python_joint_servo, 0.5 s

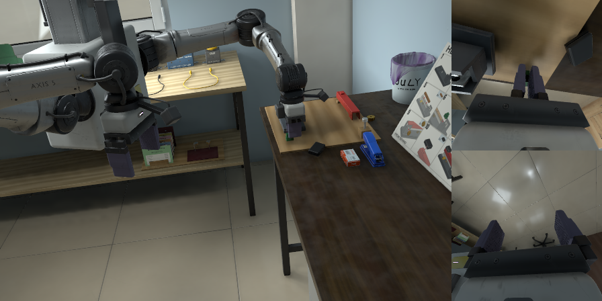R joints -7 114 20 116 117 -89 32, 380 -423 275, 0 0 -100, 0 -100 0, 94. L joints 95 37 -108 98 92 -75 -95, 541 176 40, 0 0 -100, 42 -91 0, 9. Torso joints 178. Base. Camera 837 -1093 669, -34 82 -46, 94 32 -12
right.servo_j([-0.116, 1.996, 0.342, 2.031, 2.042, -1.560, 0.557])
right.gripper.move(0.094)
left.servo_j([1.666, 0.639, -1.886, 1.707, 1.612, -1.302, -1.653])
left.gripper.move(0.009)
torso.move(0.178)
base.move(0.000, 0.000, 0.000)

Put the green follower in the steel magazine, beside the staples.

right.servo_j([-0.117, 1.994, 0.340, 2.034, 2.040, -1.558, 0.560])
left.servo_j([1.780, 0.705, -1.850, 1.755, 1.701, -1.400, -1.460])
left.gripper.move(0.007)
torso.move(0.180)
